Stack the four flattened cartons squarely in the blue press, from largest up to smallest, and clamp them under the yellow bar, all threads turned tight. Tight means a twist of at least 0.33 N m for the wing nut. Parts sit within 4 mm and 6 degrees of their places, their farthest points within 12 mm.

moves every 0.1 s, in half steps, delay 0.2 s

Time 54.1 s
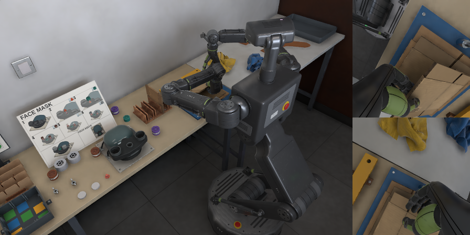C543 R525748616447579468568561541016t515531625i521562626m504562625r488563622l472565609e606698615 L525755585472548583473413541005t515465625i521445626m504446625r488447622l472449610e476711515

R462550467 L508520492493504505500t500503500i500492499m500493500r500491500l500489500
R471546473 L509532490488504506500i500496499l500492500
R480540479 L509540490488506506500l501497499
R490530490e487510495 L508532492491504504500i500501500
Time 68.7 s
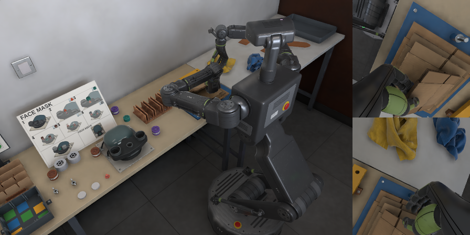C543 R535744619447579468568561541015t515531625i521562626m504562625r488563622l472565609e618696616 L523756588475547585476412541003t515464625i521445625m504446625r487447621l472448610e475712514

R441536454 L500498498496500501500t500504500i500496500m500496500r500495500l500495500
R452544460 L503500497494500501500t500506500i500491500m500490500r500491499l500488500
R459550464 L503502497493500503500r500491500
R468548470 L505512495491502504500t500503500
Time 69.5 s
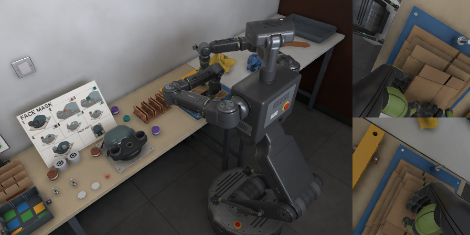C543 R512759602447579468568562541015t515531625i521562626m504562625r488563622l472565609e595704612 L524760587474552581480415548021t515471625i521435625m504436625r487436621l472436610e477713517

R501512496
R498506498m500504502 L503496497500500500500m500501500
R501510496m500504502 L507502489
R503508497m500506502 L514494483i500502500
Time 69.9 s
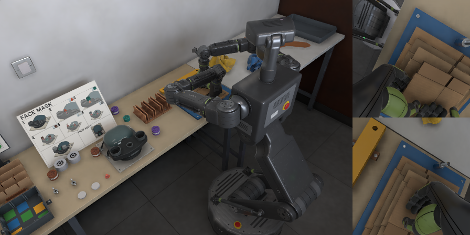C543 R511764601447579468568562541014t515531625i521562626m504559624r488562622l472565609e594705612 L525764586473556579482417553021t515470624i521434625m504435626r487435622l472433610e479713518

R503508497m500507503 L520494474
R503510495m500508503 L526492469t500502501i500500499m500500499r501499499l500498500
R501512494m500509503r499502500 L526488467m501500498r500498500
R501506496m500510503 L523480470t500503500i500501499m500498499r500497500l500497500
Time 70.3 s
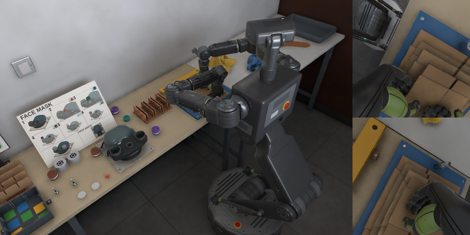C543 R511764601447579468568561541013t515531625i521562626m504558624r488562621l472565609e594705612 L528764583473556578482417553022t515471624i521433626m504434626r487435622l472433610e479714518

R501494496m500505501 L518474475m500498500
R500484498m500505501r500499500 L510468482
R502474498 L505466487
R502474498m500499500 L502474492
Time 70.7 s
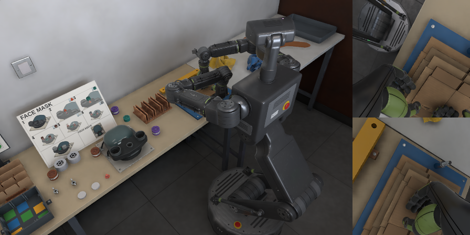C543 R511765601447579468568562541016t515531625i521562626m504563626r487563621l472565609e594706612 L533761577473556578482417553026t515473624i521433625m504433625r487432622l472430610e480712519

R500484498m500497499 L501488494
Rm500497499
hold
Rm500499500
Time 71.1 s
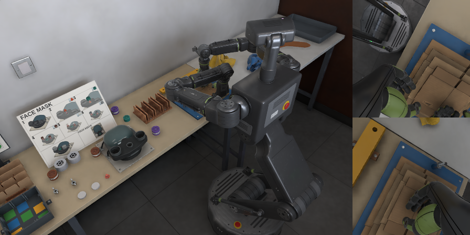C543 R511761601447579468567562540017t515531625i521562626m504564626r487562621l472565609e595704612 L533756575473556578482417553026t515474624i521433625m504433625r487432622l472430610e480710520

hold
R501498496
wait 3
R500496502502496500500t500499500i500502500m500501500r501502500l500501500 L494494499498498498500
R497492503504492499500t500497500i500504500m500503500r501504500l500503500 L486488499499494494500
R494488509508484500500 L476478497499488487500
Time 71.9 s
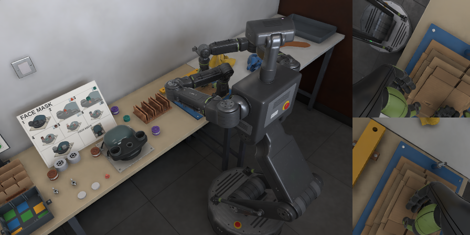C543 R511761601447579468567562541016t515531625i521562626m504563625r487562621l472565609e594704612 L533756575473556578481417553026t515474624i521432625m504433625r487432622l472430610e480710520

R489486512510478500500t500496500i500504500m500504500r500504500l500504500 L466470494496484483500
R488482516513472499500i500502500 L456464496494480480500
R486478517515468499500t500497500i500503500m500503500r500503500l500503500 L451460497495476476500
R485478519516468500500 L449458497496474474500
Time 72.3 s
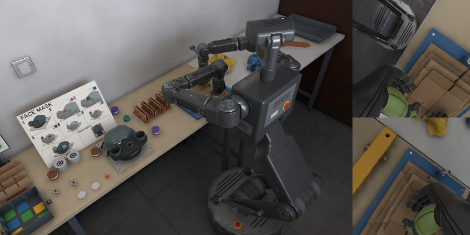C543 R510759603452581466561559553024t515527625i521567625m504567625r488567621l472569609e593703611 L527751575472561574468421553026t515474624i521432625m504433625r487432622l472430610e476709515

R487480520516468500500t500497500i500503500m500503500r500503500l500503500 L448460494495476476500
R487480522516466500500 L446464496495476476500
R485482519515466499500t500496500i500503500m500504500r500503500l500504500 L446468496495476476500
R483486519515466499500e491482494 L441476497494474474500
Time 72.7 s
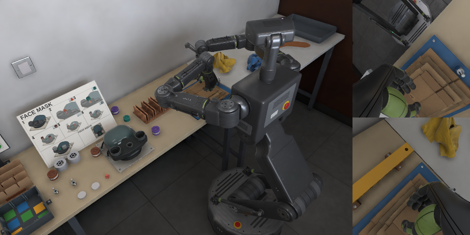C543 R507755608461585465546551573030t514525625i521570626m504570625r488570621l472572609e591699611 L516743574471569566445431547026t515474624i521432625m504433625r487432622l472430610e470708507

R483490521516468502500t501496500i500504500m500503500r500503500l501503500 L439486497494474474500
R481494520516468502500m500502500 L437492496495476476500
R479498520515468499500t500496500i500504500m500503500r500504500l500503500 L437494496495476476500
R480506518515466499500 L435496496495474476500
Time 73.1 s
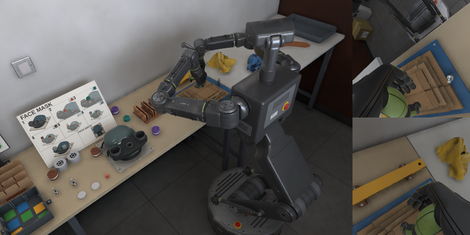C543 R504753613470589466525542588038t515521625i521573626m504574625r488574621l473576609e589696610 L502739573474578557424447538026t515474624i521432625m504433625r487432622l472430610e465709498

R477508519516466500500t500496500i500503500m500504500r500504500l500504500 L435496496495474476500
R477506519516468502500 L435496496495476476500
R477504519516468502500t500497500i500503500m500503500r500503500l500503500 L433496495495476476500
R480506518516468500500m500502500l500502500 L435494496495476476500
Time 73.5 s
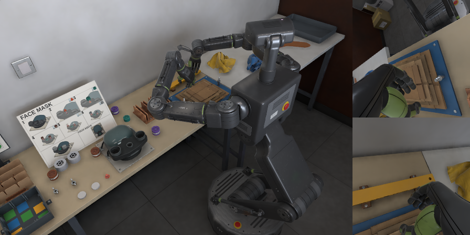C543 R499755618479593470501531595046t515517625i521577626m504577626r488578621l472580609e586697608 L488739572479584549410463524026t515474624i521432625m504433625r487432622l472430610e462712491

R480506518515468499500t500496500i500504500m500503500r500503500l500503500 L437496496493476476500
R479506520515466499500t500497500 L435496496493474476500e498498491
R479506520516466502500t500496500i500504500m500504500r500504500l500504500 L437496496495476476500e498496498
R480506518516468502500i500502500 L444496495496478481500e500498500
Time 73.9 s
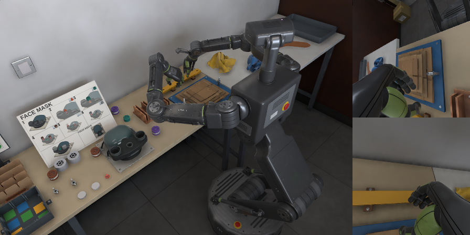C543 R494757622486596476477520595053t515513625i521581626m504581626r488581621l472583609e584698607 L474738571487590542402483507026t515474624i521432625m504433625r487432622l472430610e461713487

R480506518516468502500t500496500i500503500m500504500r500504500l500503500 L454498496496482483500e501496506
R480506518516466500500m500502500 L466496496497486487500
R481506518515468499500 L480496498497492493500
R482504516512472501500 L494496501498496498500
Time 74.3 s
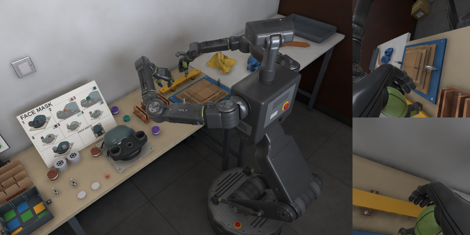C543 R489759627491598485454509588060t515509625i521584626m504585626r488585622l472588609e582700607 L462738570495592538400498492026t515474624i521432625m504433625r487432622l472430610e461712486

R486504515512476501500
R491502510508482502500 L502498498
R495500505506488501500 L502498498
hold
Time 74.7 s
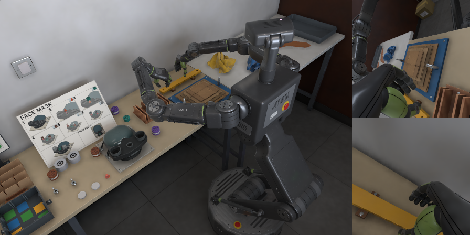C543 R485760631494599492438502578062t515508625i521585626m504585625r488586621l472588609e580702605 L460738570497593537401500490026t515474624i521432625m504433625r487432622l472430610e461712487

hold
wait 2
R504498501
R506498501 L504496499
L506496501
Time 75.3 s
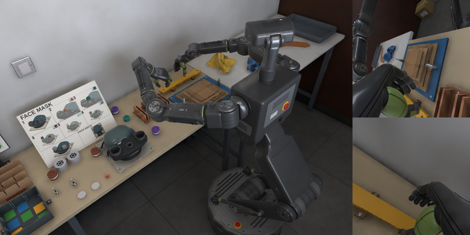C543 R484760631494600494434500575062t515508625i521585626m504585625r488586621l472588609e580703605 L460738570496593537401500490026t515474624i521432625m504433625r487432622l472430610e461712487

hold
hold
hold
R502510498t500503500i500499500m500499500r500498500l500498500e495500497
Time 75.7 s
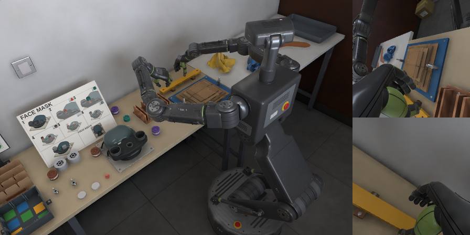C543 R484760632493600494434500575062t515508625i521585626m504585625r488586621l472588609e580703606 L460738570496593537401500490026t515474624i521432625m504433625r487432622l472430610e461712487

R500524498t501511500i500495500m500497500r500496500l500496500 L502498498
R498540498t501505500i500497500m500498500
R497550495t501519497i500490499m500493499
R499542496t500497500i500499500m500498500 L502498498
